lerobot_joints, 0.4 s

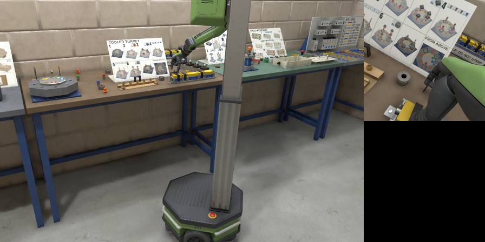R joints -40 53 106 -39 94, 304 -440 952, 16 14 -98, 70 -71 2, 42, tips 15 7 124, 15 86 125, 6 44 74, -10 40 66. Torso joints 928. Base. Camera -143 1561 1472, 17 -90 -41, -98 -20 3
{"j1.pos": -39.8, "j2.pos": 52.8, "j3.pos": 105.7, "j4.pos": -39.4, "j5.pos": 93.6, "grip.pos": 44, "thumb_x.pos": 14.9, "thumb_y.pos": 7.4, "thumb_z.pos": 124.3, "index_x.pos": 14.8, "index_y.pos": 85.7, "index_z.pos": 125.5, "middle_x.pos": 6.3, "middle_y.pos": 43.8, "middle_z.pos": 74.1, "ring_x.pos": -10.0, "ring_y.pos": 40.3, "ring_z.pos": 66.0, "t1.pos": 927.8, "forward.pos": 0.0, "left.pos": 0.0, "turn_left.pos": 0.0}

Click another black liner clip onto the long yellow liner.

{"j1.pos": -39.9, "j2.pos": 52.9, "j3.pos": 105.6, "j4.pos": -39.2, "j5.pos": 93.7, "grip.pos": 44, "thumb_x.pos": 14.8, "thumb_y.pos": 7.3, "thumb_z.pos": 124.3, "index_x.pos": 14.8, "index_y.pos": 85.9, "index_z.pos": 125.5, "middle_x.pos": 6.3, "middle_y.pos": 43.8, "middle_z.pos": 74.2, "ring_x.pos": -10.0, "ring_y.pos": 40.3, "ring_z.pos": 66.1, "t1.pos": 927.8, "forward.pos": 0.5, "left.pos": 0.0, "turn_left.pos": 0.1}
